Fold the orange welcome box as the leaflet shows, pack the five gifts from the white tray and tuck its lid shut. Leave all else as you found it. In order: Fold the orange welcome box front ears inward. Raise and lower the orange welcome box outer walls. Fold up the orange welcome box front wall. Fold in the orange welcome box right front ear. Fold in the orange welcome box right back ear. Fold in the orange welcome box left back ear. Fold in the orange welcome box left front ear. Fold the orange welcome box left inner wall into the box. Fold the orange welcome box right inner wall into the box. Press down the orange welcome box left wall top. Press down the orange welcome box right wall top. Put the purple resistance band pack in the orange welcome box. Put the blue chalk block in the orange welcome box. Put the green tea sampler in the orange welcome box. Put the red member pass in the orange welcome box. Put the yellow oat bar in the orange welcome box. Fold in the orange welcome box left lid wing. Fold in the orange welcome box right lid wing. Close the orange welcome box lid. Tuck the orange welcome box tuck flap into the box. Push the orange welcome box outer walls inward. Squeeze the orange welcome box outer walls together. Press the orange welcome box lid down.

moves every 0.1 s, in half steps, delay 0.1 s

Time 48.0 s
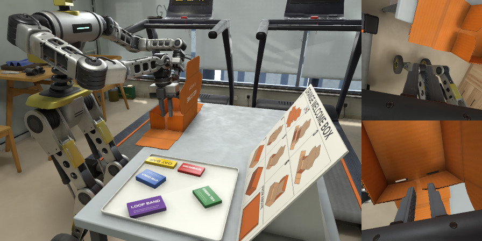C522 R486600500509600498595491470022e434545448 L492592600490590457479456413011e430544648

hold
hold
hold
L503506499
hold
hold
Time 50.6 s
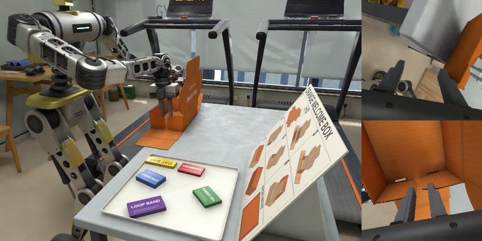C522 R486600500509600497595491470022e434545448 L498612590504558419503419442059e425567634

L496446453490522500500
L494458445490522500500
L490470437492520502500
L486480432494516501500
L485486429496512502500
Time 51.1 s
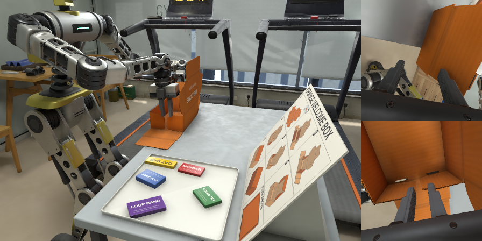C522 R487600501509600498595491470022e434545448 L495600575489552415493415449059e430568631

L485488429496512502500
L486488432497512501500
L486486435503510499500
L487486440511510498500
L492494458521506495500
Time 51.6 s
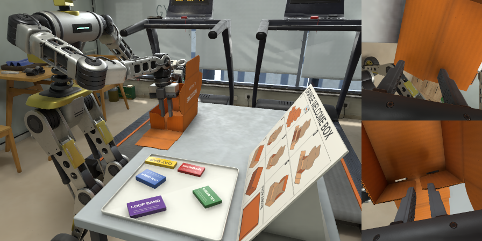C522 R486600500509600497595491470022e434545448 L491596558480554418487416448059e434570626

L498504474530502491500
L500508486534502492500
L500508490536502490500
L500512490536502490500
L500514493536504490500
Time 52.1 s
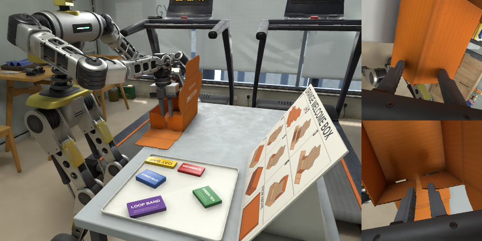C522 R487600501509600498595491470022e434545448 L490597553483577439479437426059e440567626

L501514496536504490500
L501512496536504490500
L499514494536502490500
L501516496537502489500
L501518498537502489500
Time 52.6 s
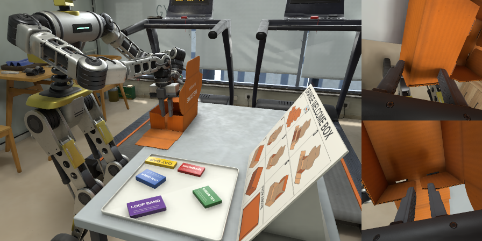C522 R487600501509600498595491470022e434545448 L489600553490594469472467410059e448565621

L501518498536500490500
L503520499534500489500
L505526503534500489500
L509536518524500493500
L513546531512500496500
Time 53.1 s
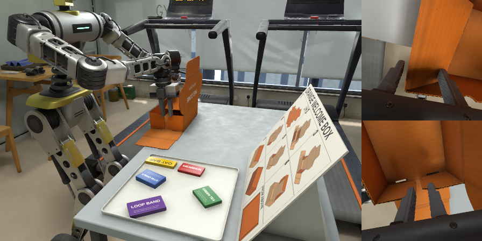C522 R487600501509600498595491470022e434545448 L490606554500600498470498405060e452565615

L509534526
L505514511502500501500
hold
hold
L504502501500500500460
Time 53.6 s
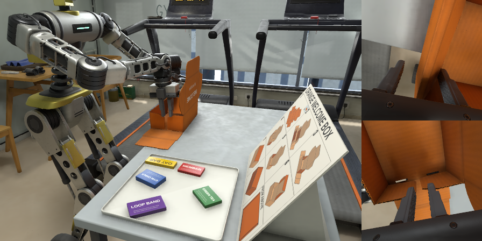C522 R487600501509600498595491470022e434545448 L491610557500600500470500405060e451565616

L506500502500500500460
L505498503502500501460
L504500508503500499476
hold
L503510502
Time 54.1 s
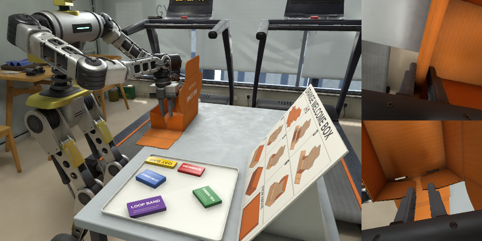C522 R486600501509600498595491470022e434545448 L491609558501600499469499405014e451565617

L501520498
L499530494
L499542494
L499552494
L499554494
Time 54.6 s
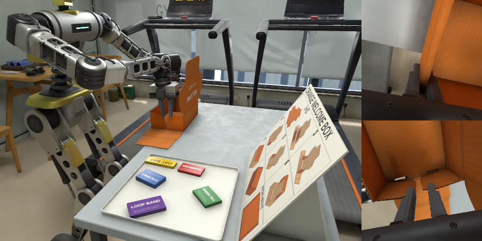C522 R486600500509600497595490470022e434545448 L492610558502600500469501405009e451565617

hold
L499540494
L499532494
L499530494
hold
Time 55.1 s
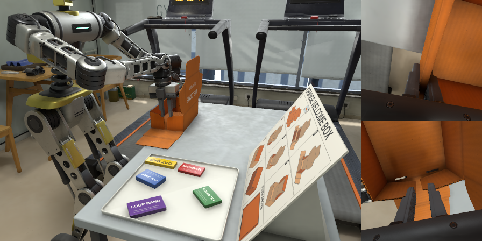C522 R486600500509600497595491470023e434545448 L492610558501600501469501405009e451565617

hold
R498504496 L499518494
R495478494 L499508494
R481452478503506502500 L499506494
R464440461506512502500 L498506496
R461460458507522505500 L496506492
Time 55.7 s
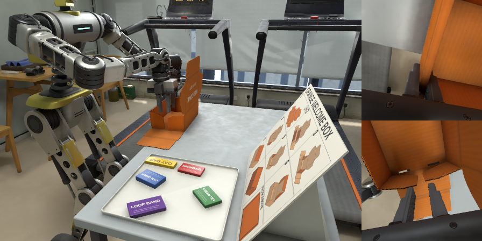C522 R482591495507600499594493466024e432543441 L492610558501600500470500405009e451565617

R467482467510530507500e473494458 L492506490501502503500
R473496476513534506500e472506466
R475502480511534505500e473510472
R475506483510534507500e473514476 L497506498
R477506484511534505500
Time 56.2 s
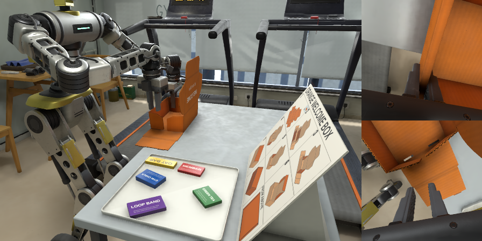C522 R474589489503600508579503439024e424544432 L491610557501600500470501405009e451565616

R477506484513534506500
R478504483513534506500
R478504483511534505500
R477506484511534505500
R477506484511534505500
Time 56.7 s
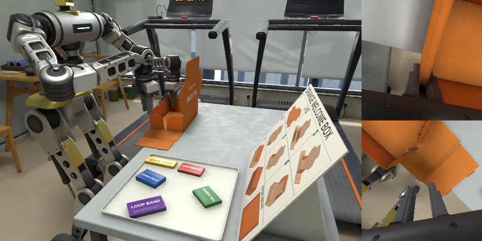C522 R468590484502598518555514418024e415548425 L491610557501600500469501405009e451565616

R478504483511534505500
R478504483511534505500
R480506484513534506500
R480506484513534506500
R478504483511534505500
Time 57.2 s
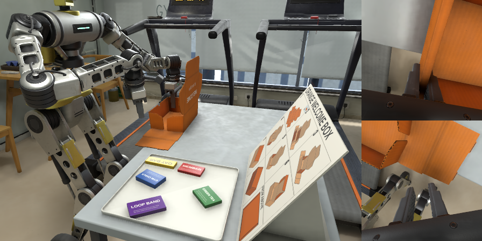C522 R462591480504596528525526407024e404550419 L491610557501600500469501405009e451565616

R480502484511532505500
R480504484511532505500
R478504483511534505500
R478504483513534506500
R481504482513534506500
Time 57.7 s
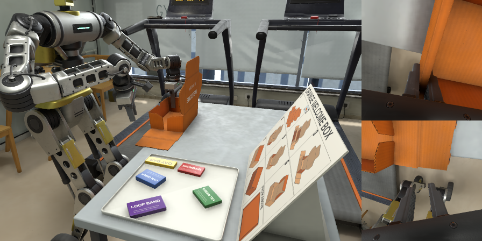C522 R456592475510593536493537407024e392550414 L491610557501600500469501405009e451565616

R481504482511534505500
R480504484511534505500
R482504483511530505500
R490502490507518505500
R498502496502506501500
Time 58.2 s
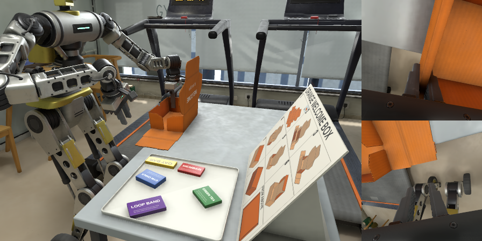C522 R451593470516590541467544417024e381548411 L491610557501600500469501405009e451565616

R500502500
hold
R500500500
hold
R497512501505506496536
R492534502514516490500
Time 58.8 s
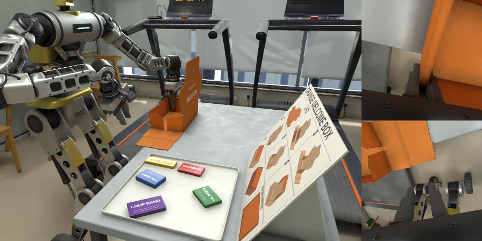C522 R451594471518589542465545418033e379548410 L491610557501600500469501405009e451565616

R487550501521524487500e440490493
R486552500522526486500
R487552498522526486500
R487552498522524486500
R488556499521524483500
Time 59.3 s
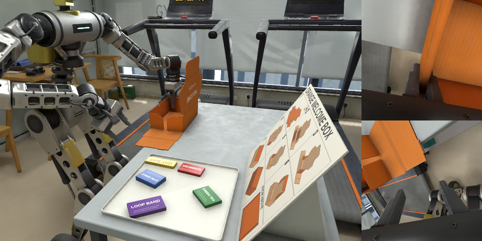C522 R447608470539576552456565438060e364546410 L491610557501600500469501405009e451565616

R489564502523526484500
R497574501518522488500
R509586501510514492500
R529576500
R551546496501502498500
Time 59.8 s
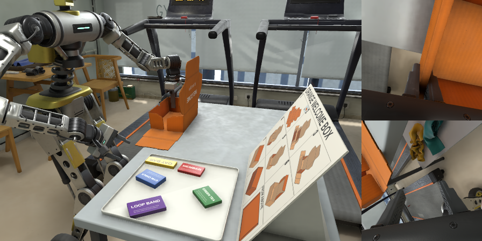C522 R449628471555564554454577455060e362556415 L491610557501600500469501405009e451565616

R557506495501498498500
R544470499501496498500
R529448503502492497500
R519436511505488496500
R515432520506486495500
